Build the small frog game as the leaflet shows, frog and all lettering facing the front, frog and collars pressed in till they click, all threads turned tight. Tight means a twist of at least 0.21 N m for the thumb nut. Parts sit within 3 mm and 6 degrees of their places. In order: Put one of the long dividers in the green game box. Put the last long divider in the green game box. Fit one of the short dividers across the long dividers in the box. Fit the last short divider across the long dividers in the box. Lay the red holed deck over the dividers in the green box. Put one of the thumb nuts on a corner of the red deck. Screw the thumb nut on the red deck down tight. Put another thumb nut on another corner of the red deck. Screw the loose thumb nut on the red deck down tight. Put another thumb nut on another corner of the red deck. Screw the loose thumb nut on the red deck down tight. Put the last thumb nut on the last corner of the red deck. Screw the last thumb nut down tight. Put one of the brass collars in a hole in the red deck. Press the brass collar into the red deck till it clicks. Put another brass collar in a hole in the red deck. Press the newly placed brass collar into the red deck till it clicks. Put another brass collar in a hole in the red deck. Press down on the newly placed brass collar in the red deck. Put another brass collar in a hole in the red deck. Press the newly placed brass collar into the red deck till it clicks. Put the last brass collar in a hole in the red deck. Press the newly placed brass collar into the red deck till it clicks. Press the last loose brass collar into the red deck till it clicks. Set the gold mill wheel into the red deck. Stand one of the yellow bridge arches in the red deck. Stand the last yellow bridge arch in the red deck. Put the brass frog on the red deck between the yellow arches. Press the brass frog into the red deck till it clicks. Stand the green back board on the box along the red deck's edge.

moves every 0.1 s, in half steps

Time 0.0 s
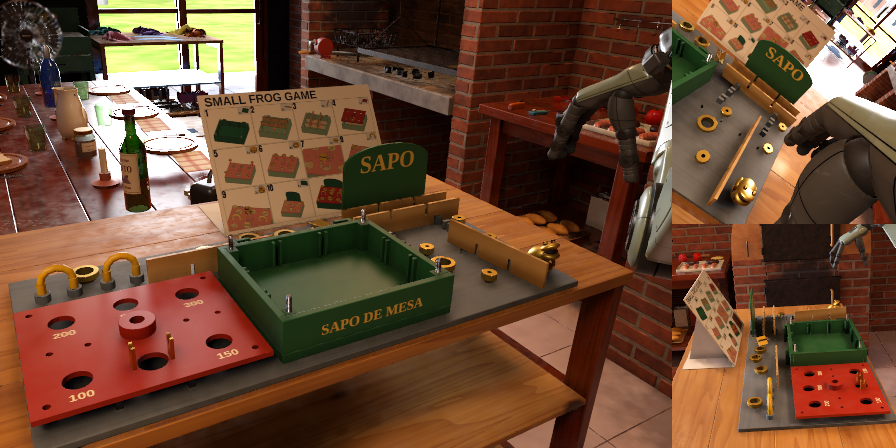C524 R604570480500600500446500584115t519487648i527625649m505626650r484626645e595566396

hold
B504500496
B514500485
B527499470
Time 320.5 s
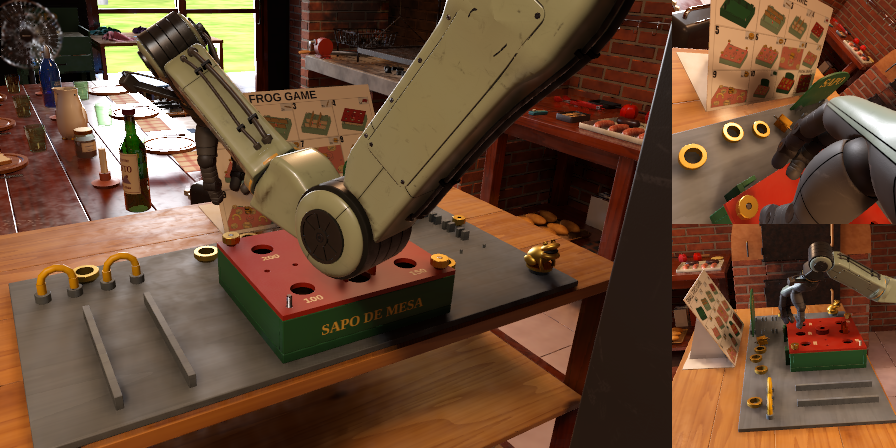C524 R459583475500600501549500587039t519527649i531585650m508585650r487548580e506565395

R500442500
R500460500
R500480500
hold
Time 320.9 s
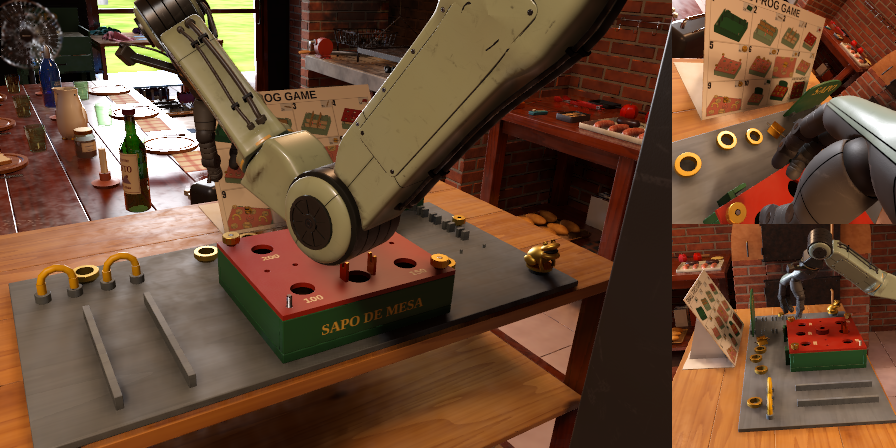C524 R459575475500600500549500587039t519527649i531586650m508585650r487548580e503562397

hold
hold
hold
R500510500e500508500
R500524500e500524500
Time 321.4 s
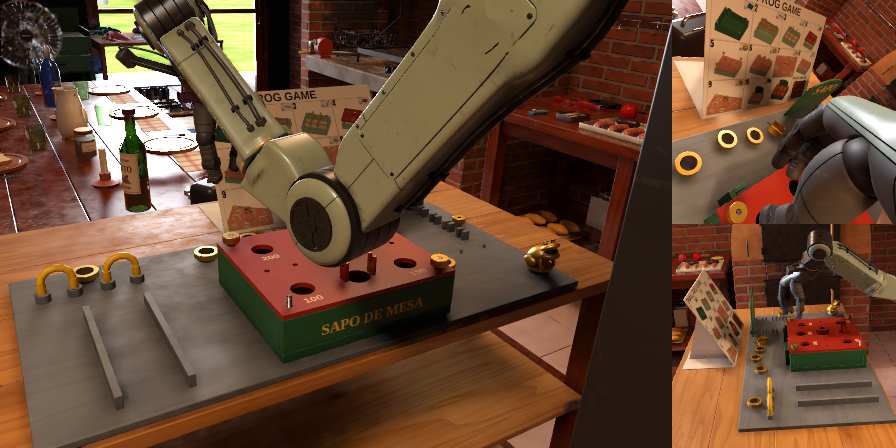C524 R459576475500600500549500587039t519527649i531586650m508585650r487548580e503563397

R500540500e500538500
R500550500e502544498
R500550500e502544498
R500542500e500542500
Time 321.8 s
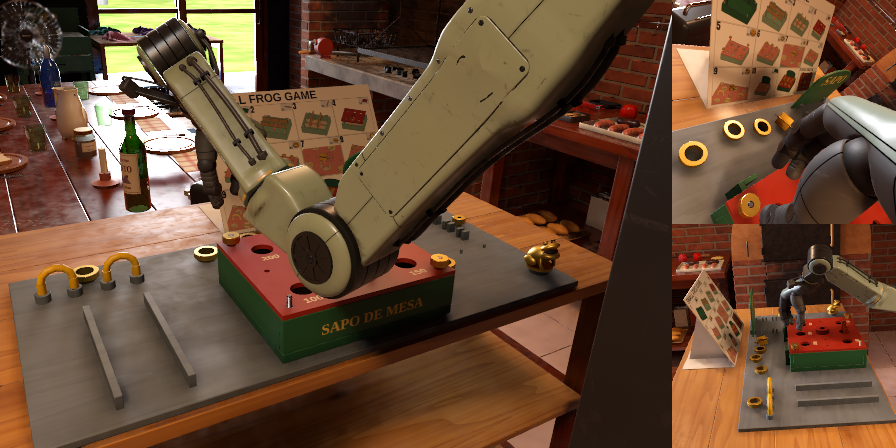C524 R459588475500600500549500587039t519527649i531586650m508585650r487548580e504572397

R500540500e500542500
R500538500e500540500
R500532500e498536502
R500516500e496526503
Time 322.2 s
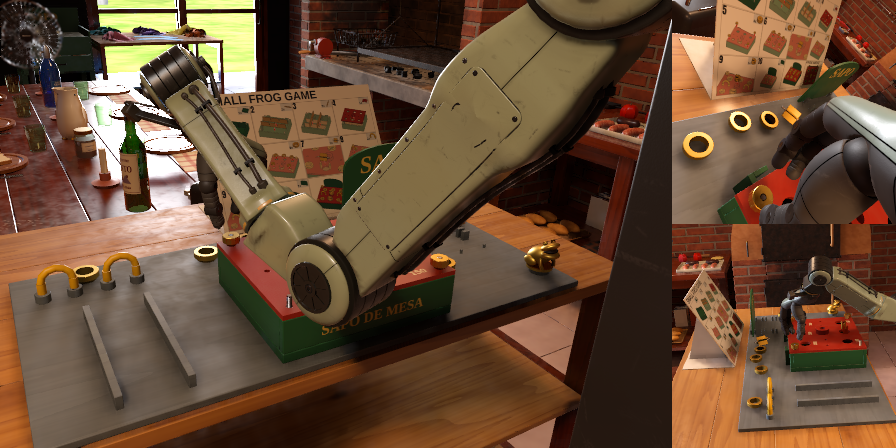C524 R459596475500600500549500587039t519527649i531586650m508585650r487548580e504581397

hold
hold
hold
hold
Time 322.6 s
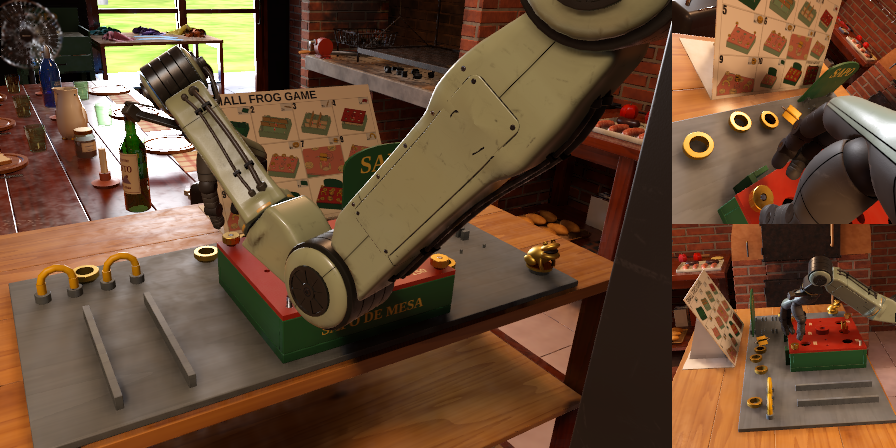C524 R459595475500600500549500587039t519527649i531586650m508585650r487548580e503582397

R521504513500498500500
R543504530500494500500
R565504545500488500500
R582504553500486500500
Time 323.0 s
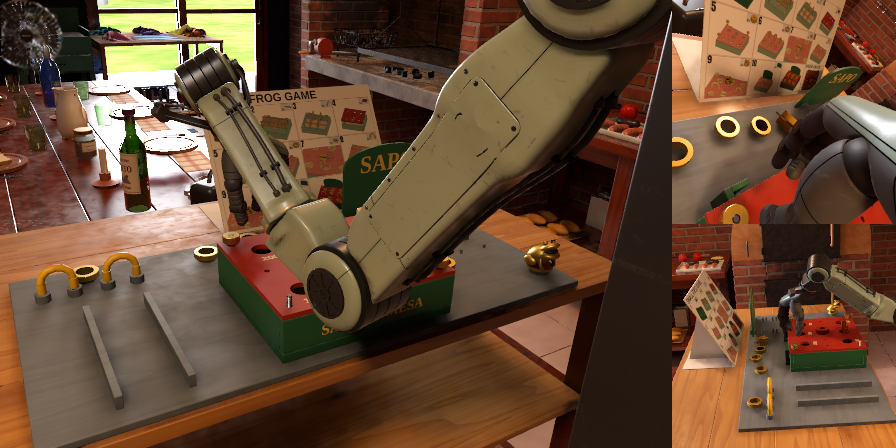C524 R470596482500600500543500590039t519527649i531585650m508585650r487548580e508584399

R587506558500486502500
R587504560500484502500
R587506558502484500500
R587506558502486498500
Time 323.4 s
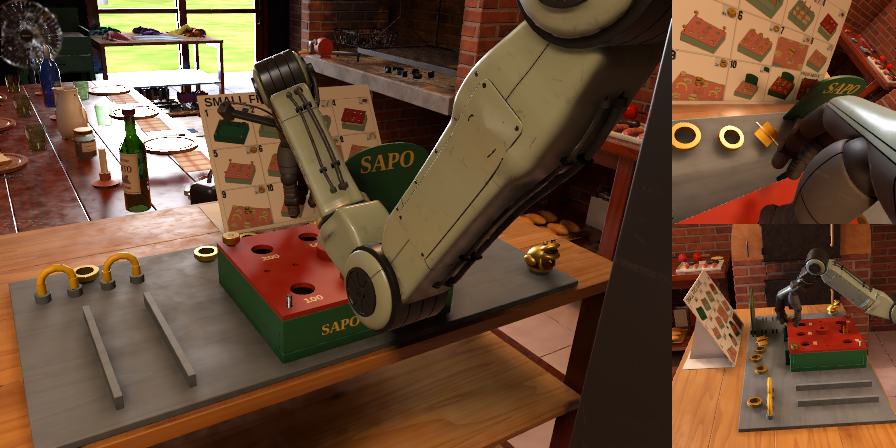C524 R489598496500600500532500595039t519527649i531586650m508585650r487548580e520586403

R587504558502486500500
R587504558502484500500
R587506558500484500500
R587506560500486500500
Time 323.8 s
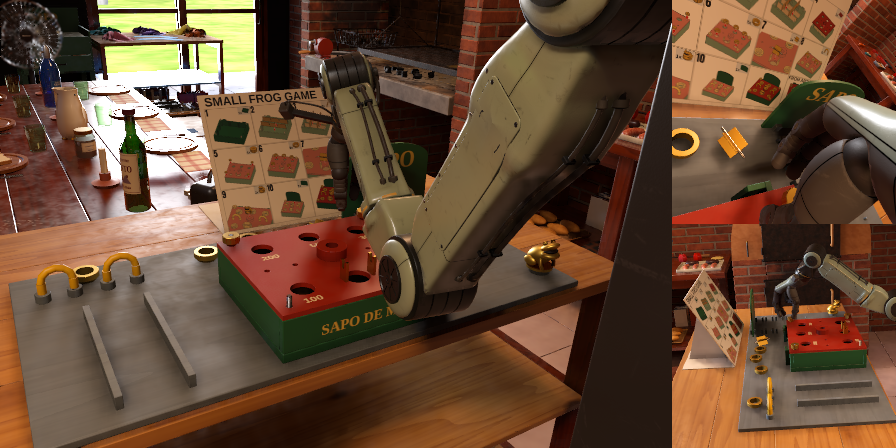C524 R509599509500600499520501598039t519527649i531586650m508585650r487548580e530586408

R587506560502486500500
R587506558502484500500
R587506558502484500500
R587504560502486500500
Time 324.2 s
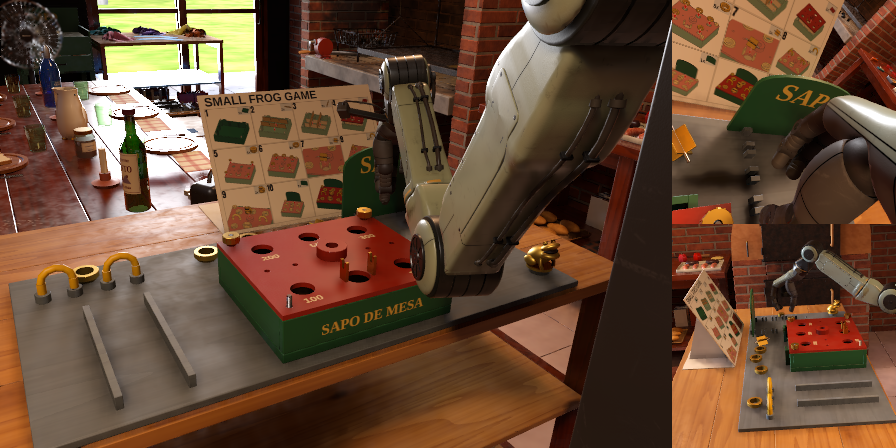C524 R528600522500600499508501600039t519527649i531586650m508585650r487548580e539583415

R587506558502486500500
R587504558502484500500
R587504560502484500500
R587504560502486498500
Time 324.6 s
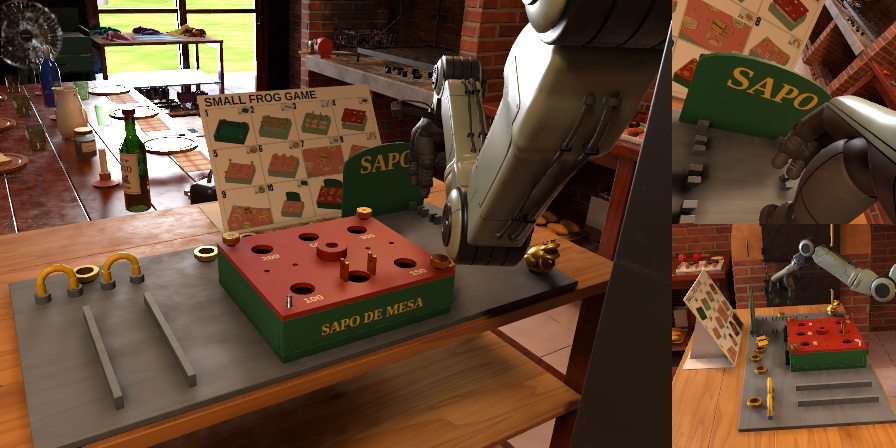C524 R548601535500600499496501600039t519527649i531586650m508585650r487548580e550577424

R587506558502486498500
R583508557502486500500
R576516552502486500500
R569526547502488500500
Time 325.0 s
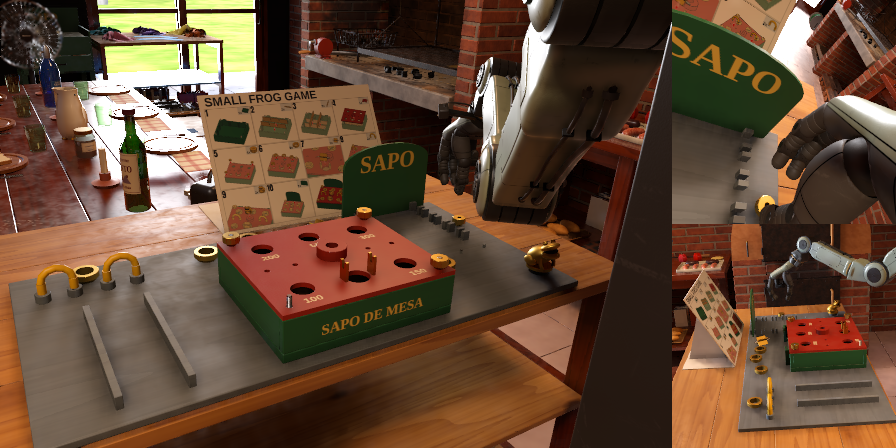C524 R566604547500600499485501599039t519527649i531586650m508585650r487548580e560566434

R545546530502492500500
R517564512
R500562502
R496546499
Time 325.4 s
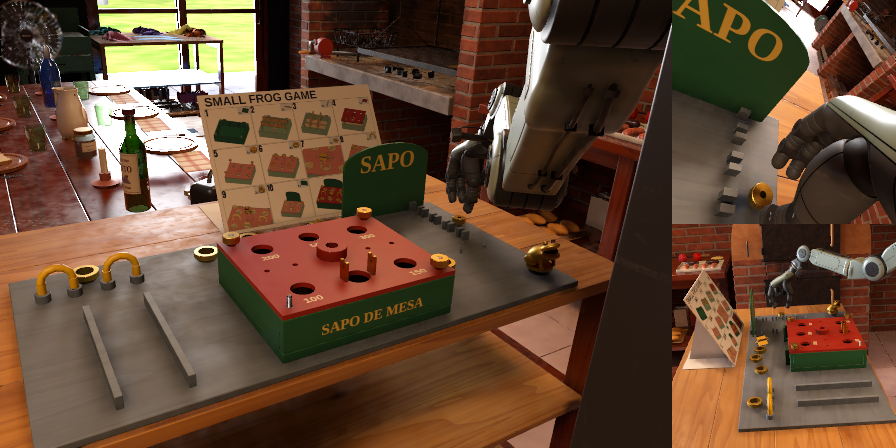C524 R571615550499600500483500598039t519527649i531586650m508585650r487548580e564562437

R496526499
hold
hold
hold
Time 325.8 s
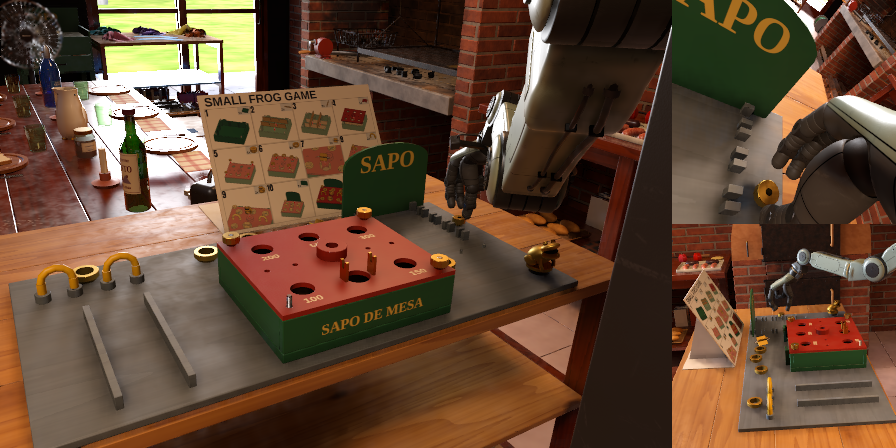C524 R571618550500600500483500599039t519527649i531586650m508585650r487548580e564562437

hold
hold
R498510500t500504500i500497500m500497500
R498522502498500498500t500506500i500495500m500495500
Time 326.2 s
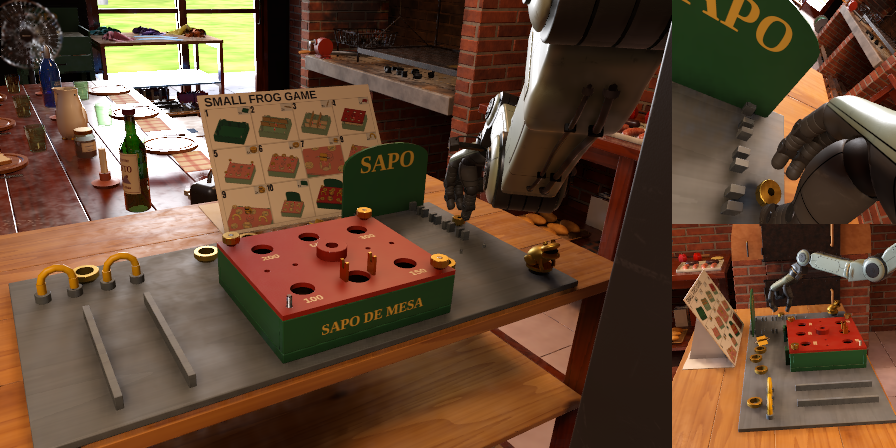C524 R570620550500600500483500599036t519529649i531584650m508584650r487548580e564562437

R498524502m500494500
R498520502t500505500i500495500m500494500
R498518498t500505500i500495500m500494500
R500510498i500495500m500494500
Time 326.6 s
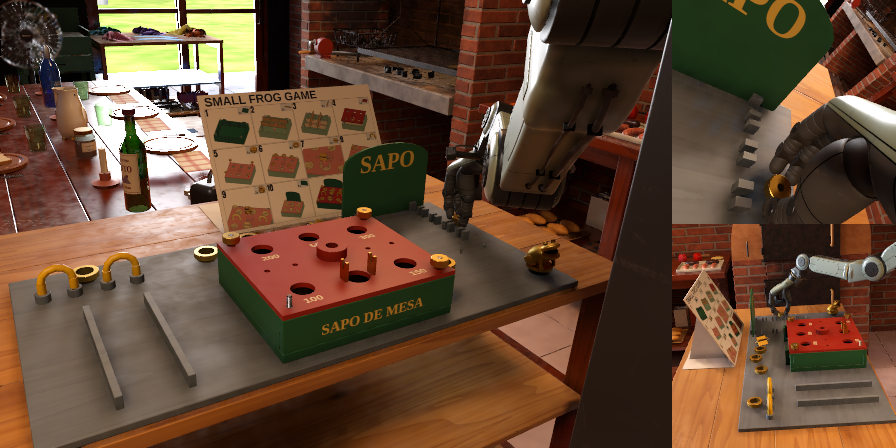C524 R570624550501600500483501599023t519535649i531577650m508577650r487548580e563562437

Rt500499500i500495500m500498500
R500504500i500495500m500500499
Rt500504499i499499500m500497499
Rt501510498i499499499m500495499r500500498
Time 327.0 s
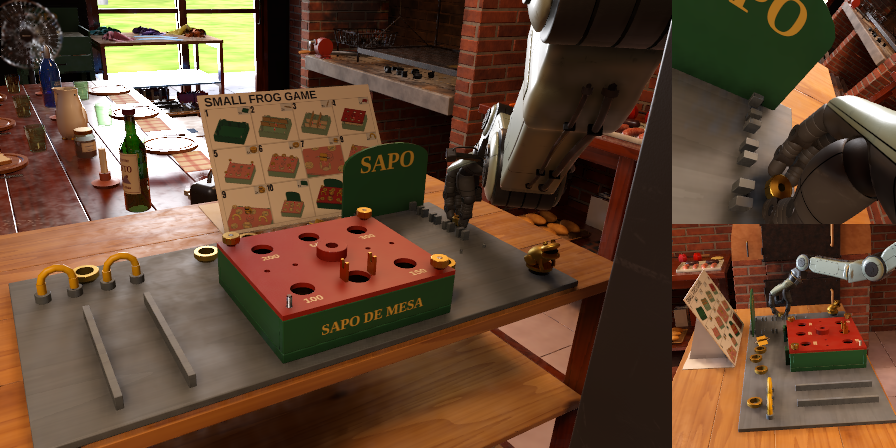C524 R570625550501600500483501599022t519534649i531574650m508576650r487548580e563561437

Rt501513497i499498499m499495499r500500496
Rt501511497
R500498500i499496499m500495498r500500496
R500490500t500509498m500494498r500500497e500490500
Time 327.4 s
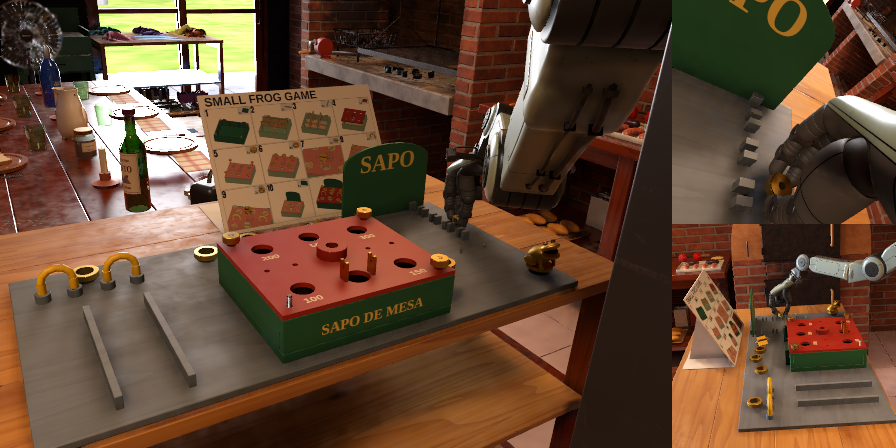C524 R570624550501600499483501599020t520537648i530576650m508575650r487549575e563562437

R500476500r500500497e500474500
R500460500r500501497e500462500
R500448500e500458500
R500446500r500501497e500460500
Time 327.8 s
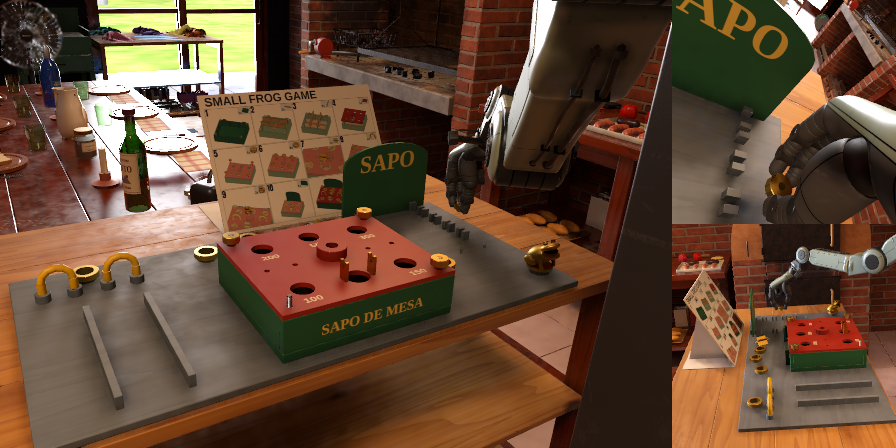C524 R570616550501600500483501599020t520536649i530575650m508575650r487549571e563554437

R500456500e500462500
R500462500m500495498r500501497e500462500
R500464500e500460500
R500466500e500460500
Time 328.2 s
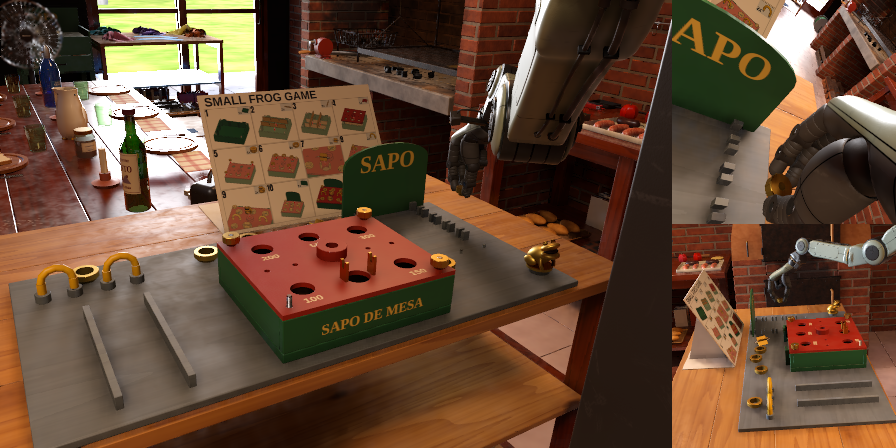C524 R570607550501600500483501599020t520536649i530575650m508575650r487551568e563546437

R498480500e500466500
Rt499509498r500501499
hold
hold
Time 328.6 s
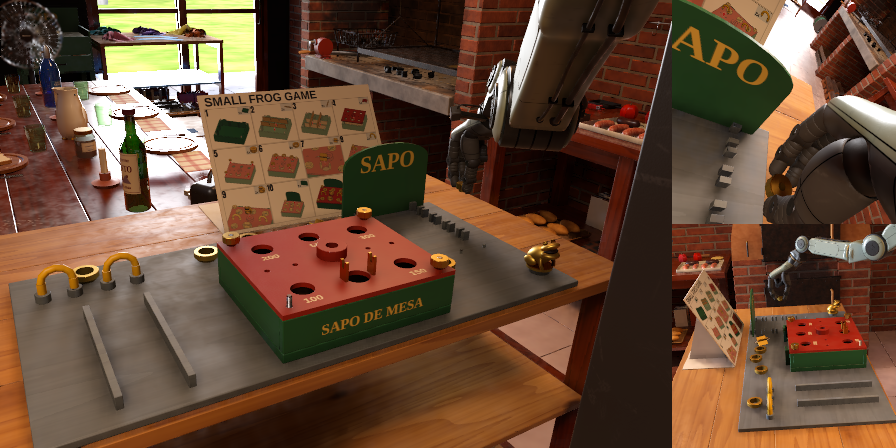C524 R570605550501600500483501599020t519536649i530575650m508575650r487552567e563542437

hold
R500498498
B498500500
B490500500
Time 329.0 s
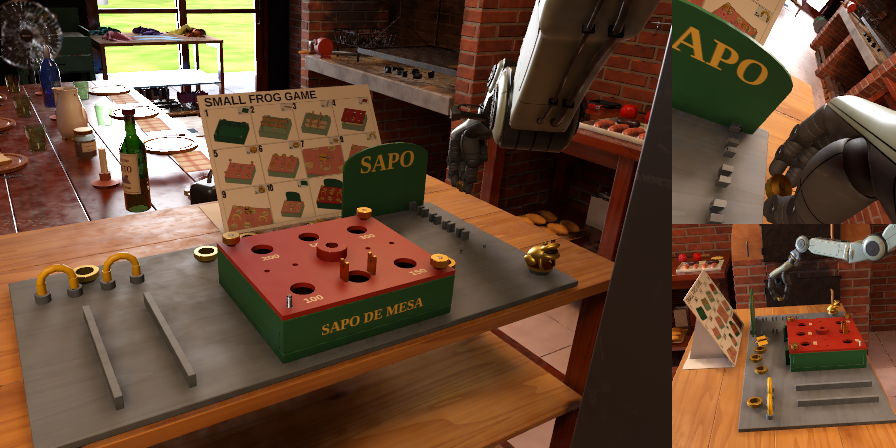C524 R570605550501600500483501599020t519536649i530575650m508575650r487552567e563542437

B479500500
B468500500
B459500499
R503492492 B452500499
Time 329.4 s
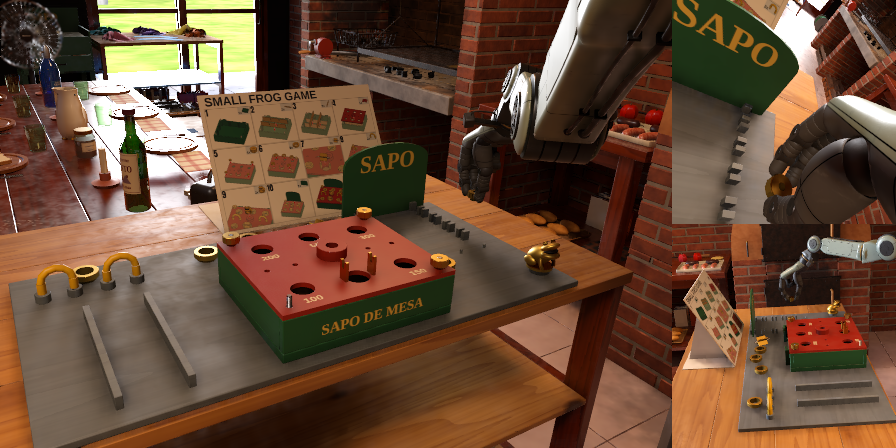C524 R575605535501600499483501599020t519536649i530575650m508575650r487552567e567542424

B447500499
B444500500
Rt500511497i500495498m500494497 B444500500
Rt500513496i500494498m500493497 B446500500
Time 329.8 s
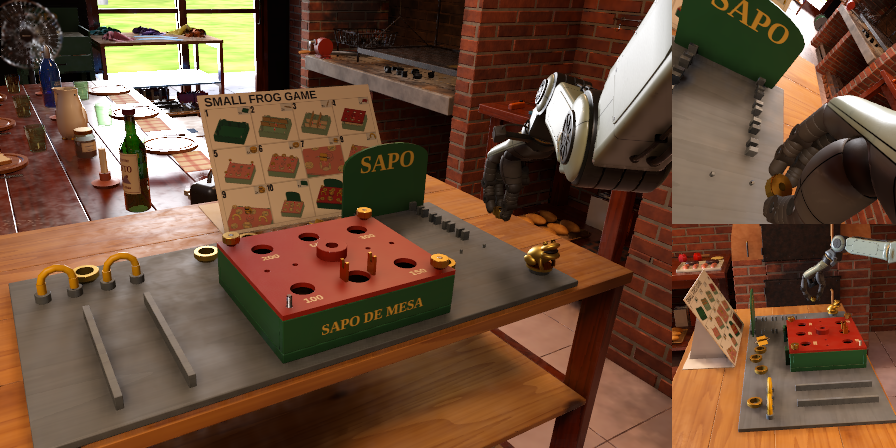C524 R581605514501600500483501599020t519536649i530575650m508575650r487552567e574542401

B451500500
B457500500
B466500500
B476500500
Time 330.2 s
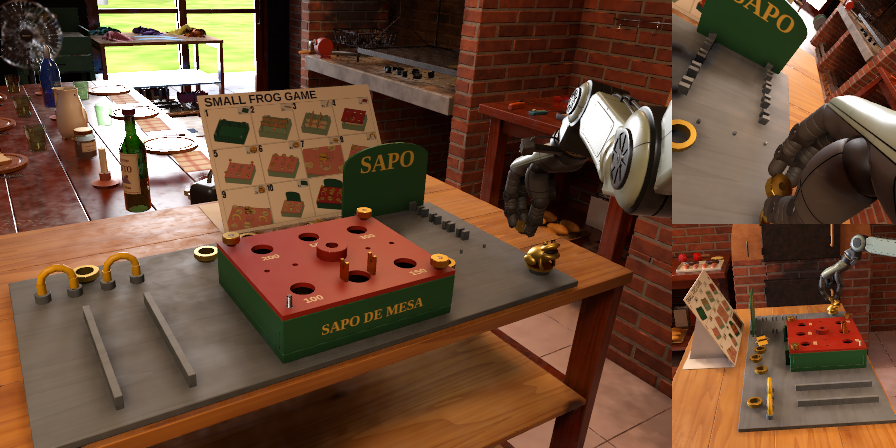C524 R587604494501600500483500599019t519537648i531574650m508575650r487552567e580542382

B486500500
hold
hold
hold
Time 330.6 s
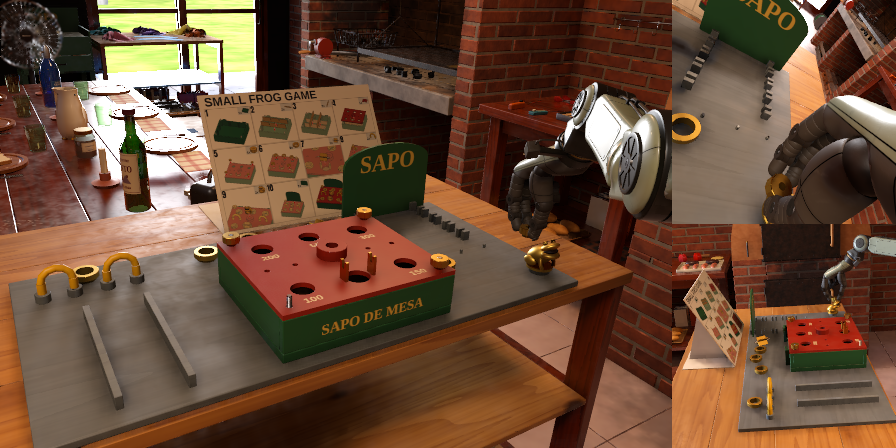C524 R587605492501600500483500599019t519537648i531574650m508575650r487552567e581542379

hold
hold
hold
hold
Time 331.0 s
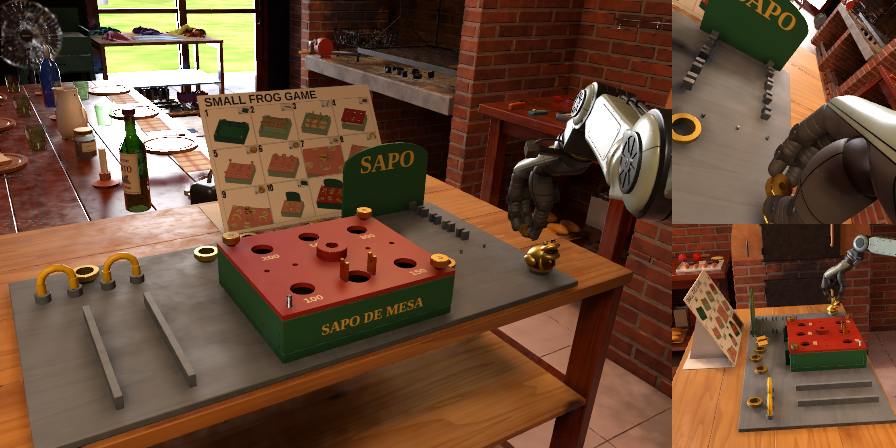C524 R587604492501600500483500599019t519537648i531574650m508575650r487552567e581542379

hold
R498476500
R493450495
R474440483
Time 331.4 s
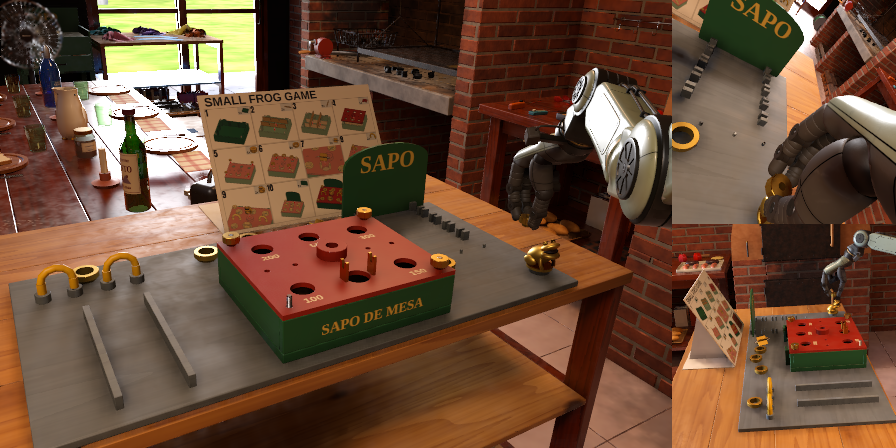C524 R586598491501600500483500599019t519537648i531574650m508575650r487552567e580543378

R455444470
R435460459
R420482449
R410496444
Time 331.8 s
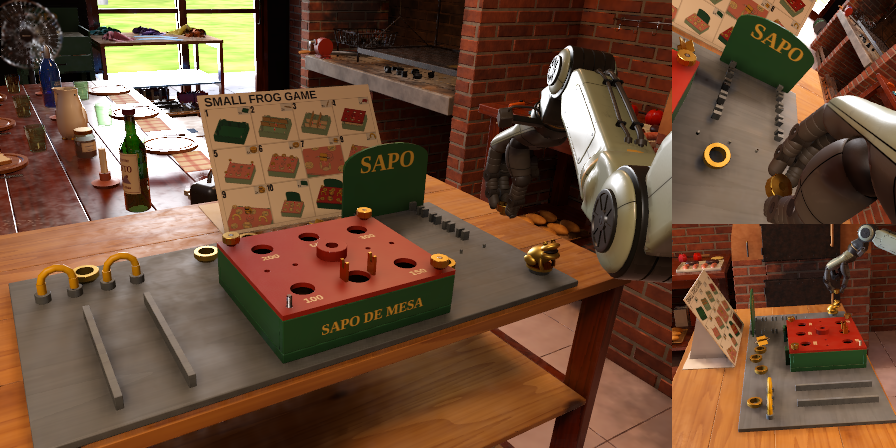C524 R571591482501600500483500599019t519537648i531574650m508575650r487552567e573552371

R409500442
R409500442
R411500442
R410500444t501513497
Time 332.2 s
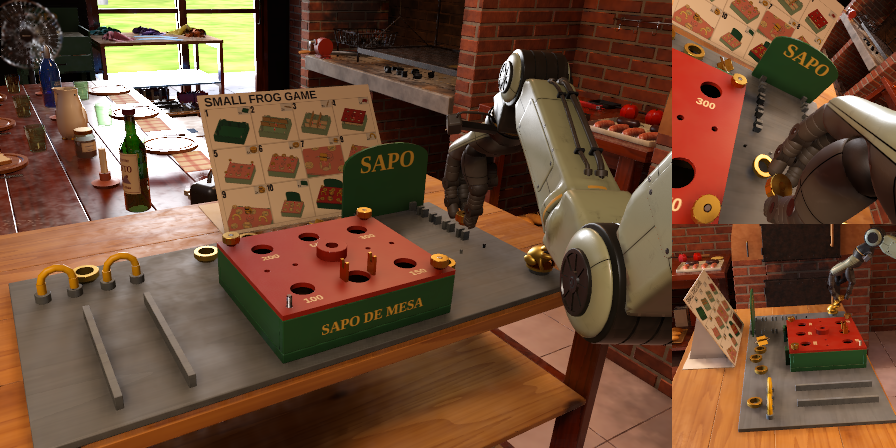C524 R551590469501600500483500599019t519537648i531574650m508575650r487552567e564562360

R408502444
R409500442
R411500442
R410500444
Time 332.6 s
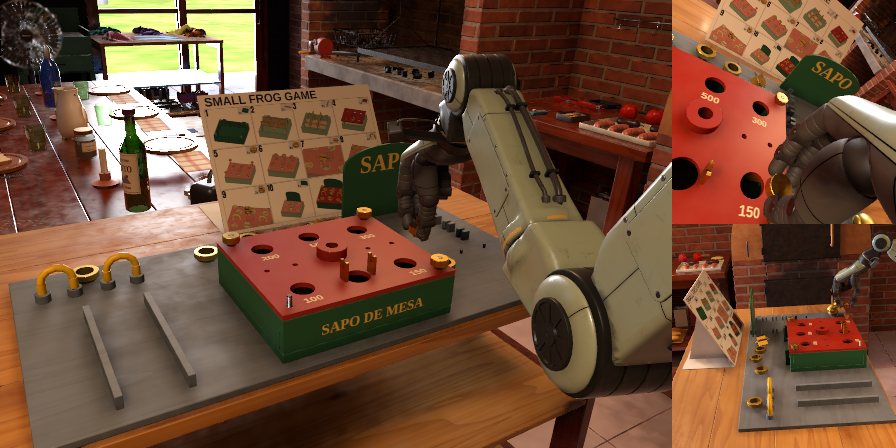C524 R531591456501600500483500599019t519537649i531574650m508575650r487552567e557567351

R410500444
R411500442500498502500
R413500442
R412500444
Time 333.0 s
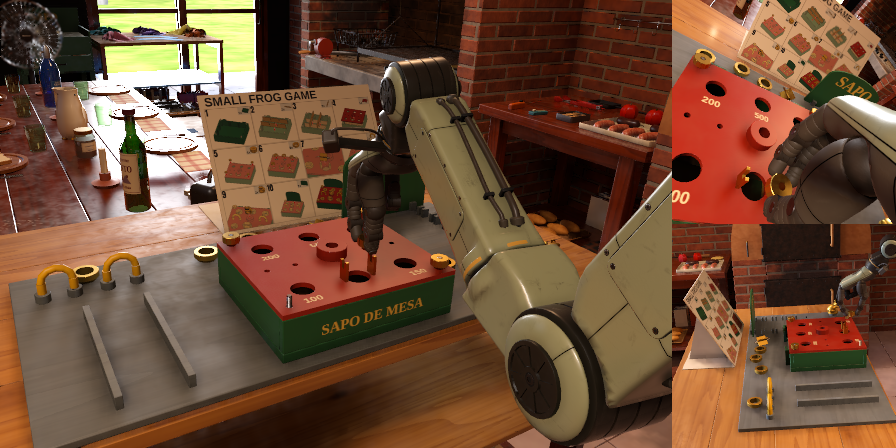C524 R511591443500600501482499598019t519537649i531574650m508575650r487552567e550571343

R410500444
R410500444
R412500444
R427512452
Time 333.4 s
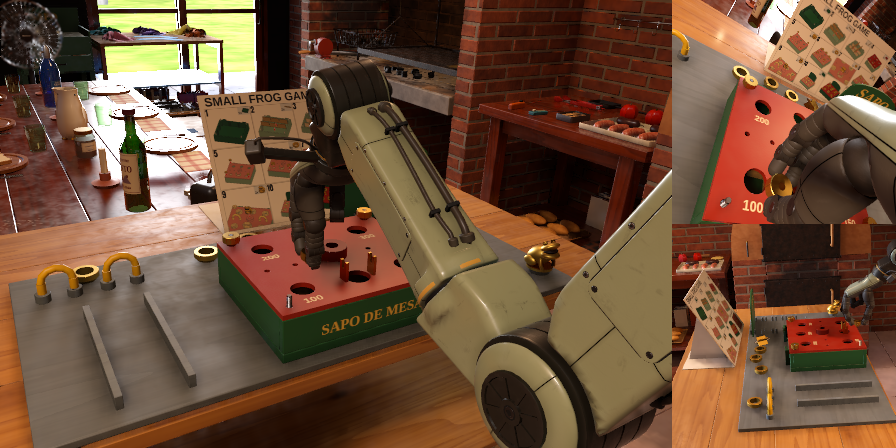C524 R492591431500600501482499598019t519537649i531574650m508575650r487552567e543572337

R448530465
R472538482
R491536495
R500524500
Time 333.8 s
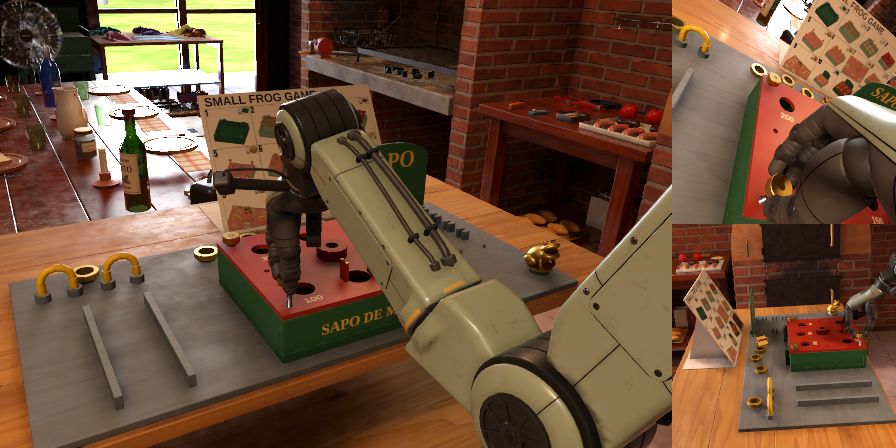C524 R486599428501600500482500598019t519537649i531574650m508575650r487552567e542573333

hold
hold
hold
hold
